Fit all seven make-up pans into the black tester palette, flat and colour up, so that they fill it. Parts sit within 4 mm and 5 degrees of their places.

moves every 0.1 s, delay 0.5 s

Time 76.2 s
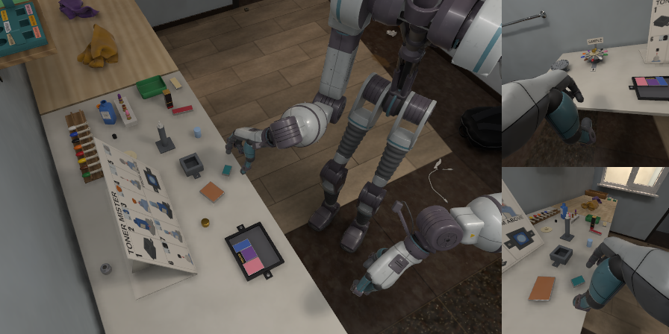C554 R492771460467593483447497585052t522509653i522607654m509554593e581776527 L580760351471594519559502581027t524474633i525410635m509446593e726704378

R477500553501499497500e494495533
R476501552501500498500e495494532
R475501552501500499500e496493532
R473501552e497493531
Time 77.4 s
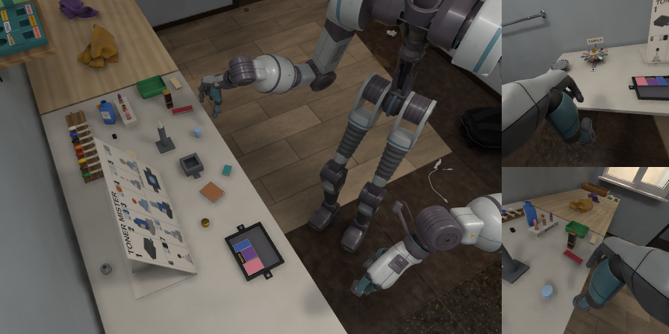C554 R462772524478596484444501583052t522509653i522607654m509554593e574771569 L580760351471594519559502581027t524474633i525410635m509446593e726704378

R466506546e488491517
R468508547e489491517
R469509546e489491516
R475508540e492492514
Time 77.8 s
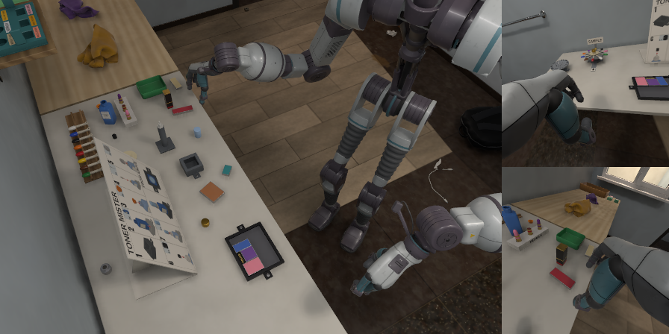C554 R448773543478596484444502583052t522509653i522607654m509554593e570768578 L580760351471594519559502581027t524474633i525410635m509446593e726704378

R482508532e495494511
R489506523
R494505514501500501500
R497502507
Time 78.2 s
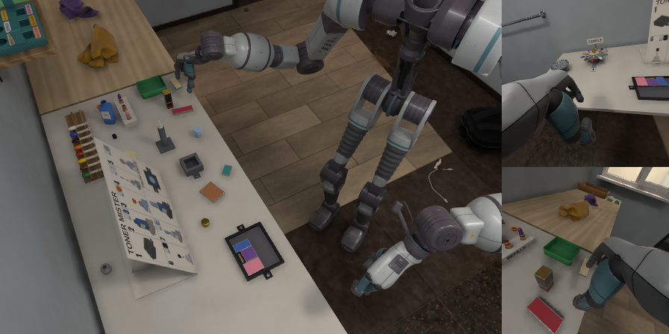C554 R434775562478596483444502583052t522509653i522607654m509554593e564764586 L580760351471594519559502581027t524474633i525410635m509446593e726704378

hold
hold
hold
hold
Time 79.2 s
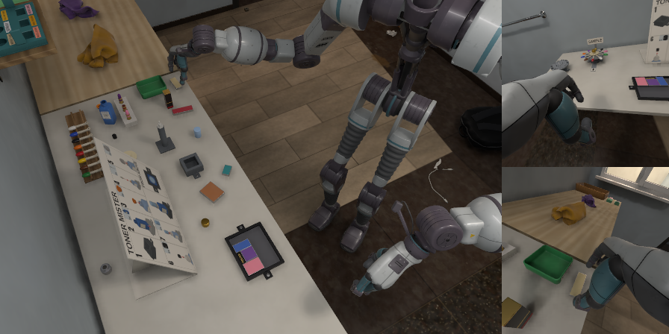C554 R426778576477596484444501583052t522509653i522607654m509554593e561761591 L580760351471594518559502581027t524474633i525410635m509446593e726704378

R499510499t500503500i500498500
R500505499t500505497i500494495
R500502500t501508491i501491489
Rt500505493i501494492
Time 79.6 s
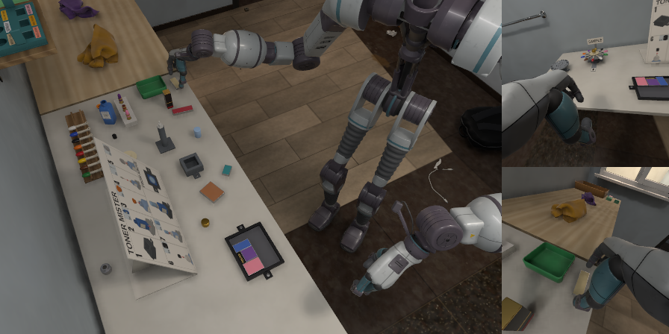C554 R424783575477596485446501584052t522509653i522607654m509554593e561762589 L580760351471594518559502581027t524474633i525410635m509446593e726704378

Rt500502500i500500502
Rt500501506i500498502m500500498
Rt500505499i501493496m500499496
R500501500t500507496
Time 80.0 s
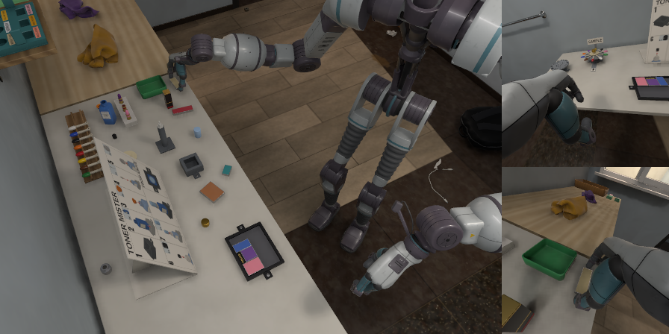C554 R424787574477596485446500584045t522513651i522602651m509554593e562763587 L580760351471594518559502581027t524474633i525410635m509446593e726704378

Rm500500496
Rt499503498m500500496
Rt499503499m500500496
R500499500m500500496e500498503
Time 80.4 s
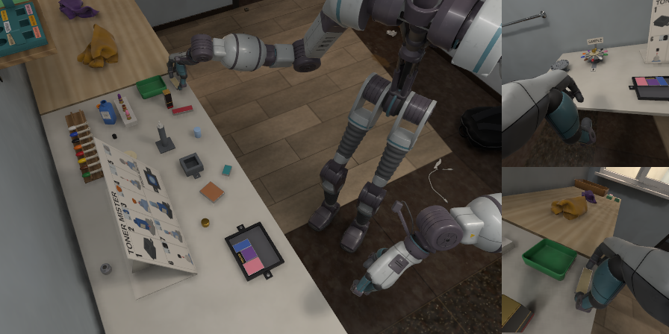C554 R424786574477596485446500584041t522515650i522598648m509554592e562763587 L580760351471594518559502581027t524474633i525410635m509446593e726704378

R500493500m500500496e498497504
R502486496t500503499i500497499m500500496e497498502
R505483490m500501497e498500499
R509479481i501497498m500501498e498502496
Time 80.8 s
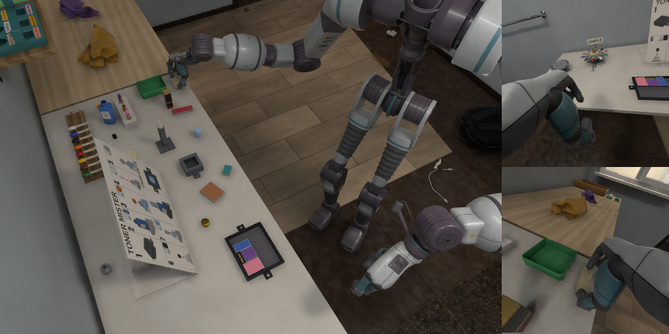C554 R424786574477596484446501584033t523521646i523594643m509554587e562763587 L580760351471594518559502581027t524474633i525410635m509446593e726704378

R512475472m500501498e497503493
R516473464t501504499e496504490
R519473457i500497499m500501499e495505487
R522476453e494506484
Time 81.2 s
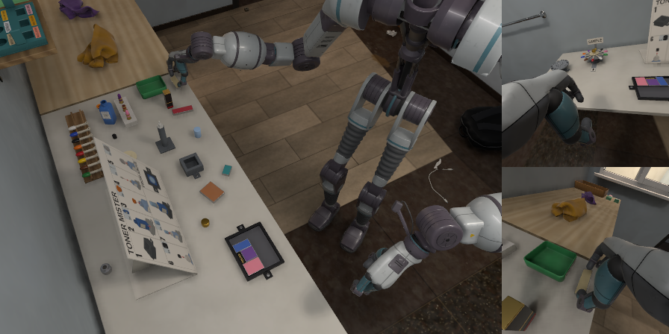C554 R424783573477596485446500584034t522520645i523594643m509554581e561762588 L580760351471594518559502581027t524474633i525410635m509446593e726704378

R522479451e493507482
R523482450500499499500e494506482
R523485449500496499500e495505483
R523488449500492499500e497504486
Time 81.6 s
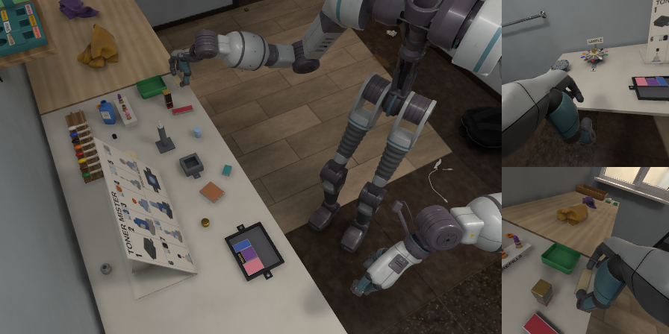C554 R430773561476596485446500584034t523520645i524594642m509555579e560763586 L580760351471594518559502581027t524474633i525410635m509446593e726704378

R523491449500489499500e499504490
R524492448500487500500e499504491
R524494448499487500500e500503491
R524497448499487499500e499503490
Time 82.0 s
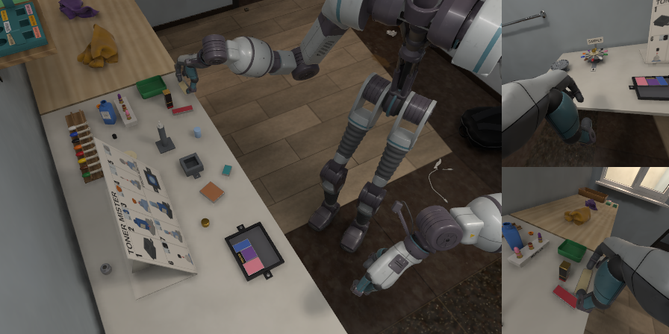C554 R440764542476596485445499584035t523520645i523594642m509556579e558766579 L580760351471594518559502581027t524474633i525410635m509446593e726704378

R523497448499487500500e498503489
R523499448500486500500e498504488
R524500447500486500500e497504486
R524499447499486499500e496503484
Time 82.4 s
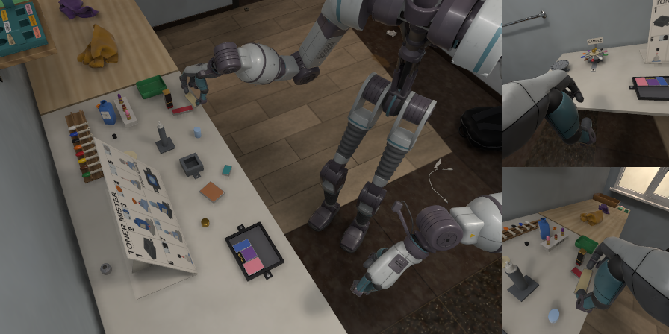C554 R451761521479596483433499574035t523520645i523594642m509556579e558767574 L580760351472594518559502581027t524474633i525410635m509446593e726704378

R524501448499487499500e496503484
R523502448499487500500e496503483
R523504448499487500500e497504482
R523506448499487500500e497504481
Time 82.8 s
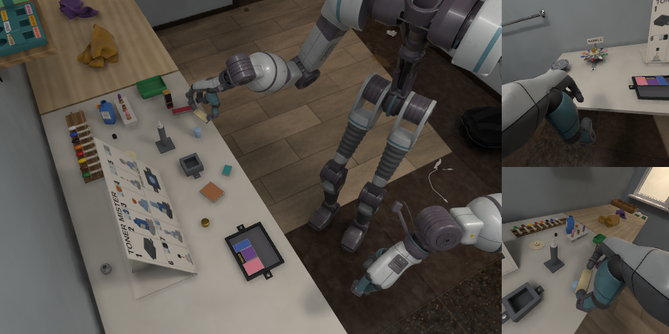C554 R461760500482596479421498561035t523520645i523594642m509556579e557769570 L580760351472594519559502581027t524474633i525410635m509446593e726704378

R524508448499487500500e498504480
R524510448499489500500e501504477
R523513449e505505471
R522516450499497499500e508506467
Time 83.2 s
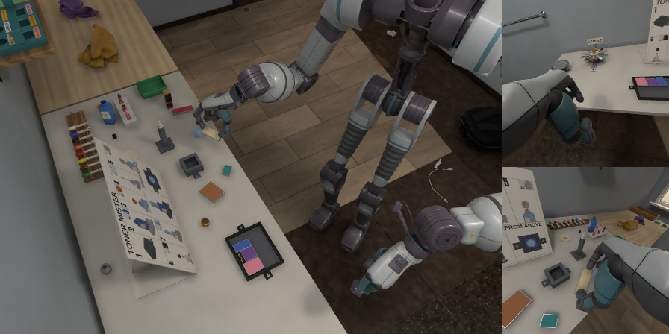C554 R471761478487596476411499545035t523520645i523594642m509556579e555770563 L580760351472594518559502581027t524474633i525410635m509446593e726704378

R523521451e511506467
R523524452e512505469
R522526454e513504472
R519527461e512503478
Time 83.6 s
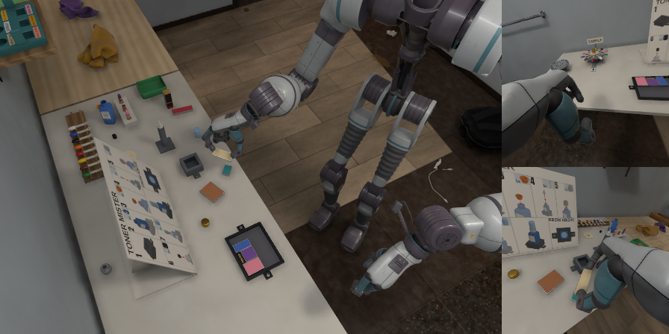C554 R482765457490596475405499530035t523520645i523594642m509556579e555771554 L580760351472594518559502581027t524474633i525410635m509446593e726704378

R515525468e498500489
R510520478e488497497
R506515487e491498500
R503509494
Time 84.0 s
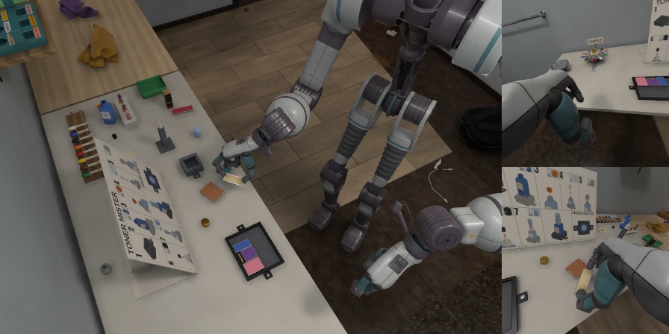C554 R491774438491596474404499529035t523520645i523594642m509556579e559774541 L580760351471594518559502581027t524474633i525410635m509446593e726704378

R501503497
hold
hold
hold
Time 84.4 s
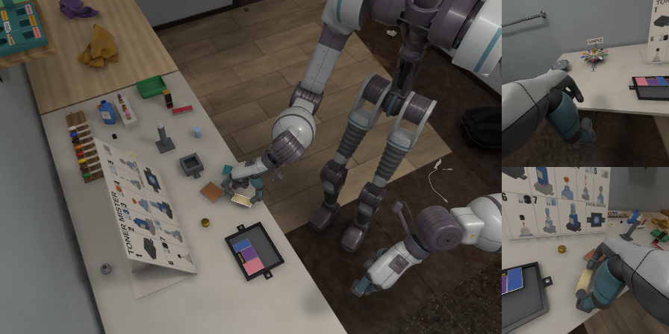C554 R497784426491596475404499529035t523520645i523594642m509556579e559774535 L580760351471594518559502581027t524474633i525410635m509446593e726704378

hold
R499501501499500499500e492498505
R499503501e487497507
R499504500e485496507
R500505500e490497505
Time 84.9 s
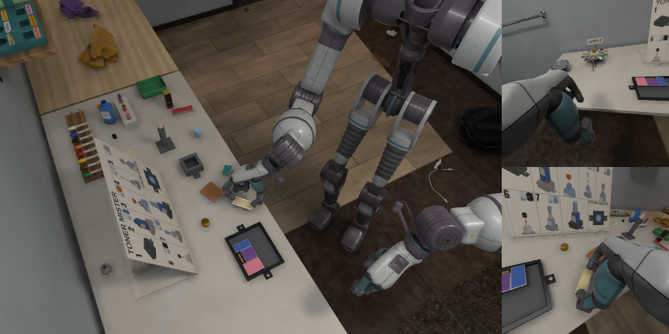C554 R498786425491596474404499529035t523520645i523594642m509556579e559774534 L580760351471594518559502581027t524474633i525410635m509446593e726704378

R501504499
R501504500
R500504500
R500504500
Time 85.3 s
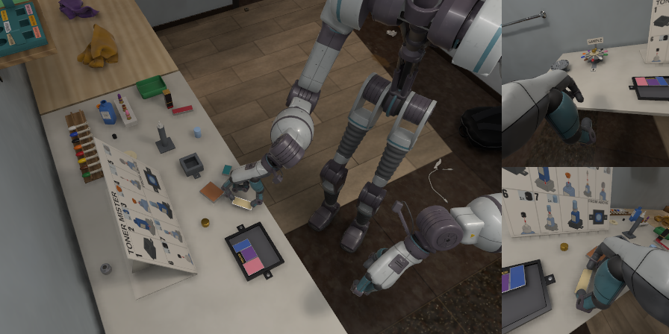C554 R497786425492596473404500529035t523520645i523594642m509556579e556773536 L580760351471594518559502581027t524474633i525410635m509446593e726704378

R500505500
R500504500
R500500500t499504499
hold
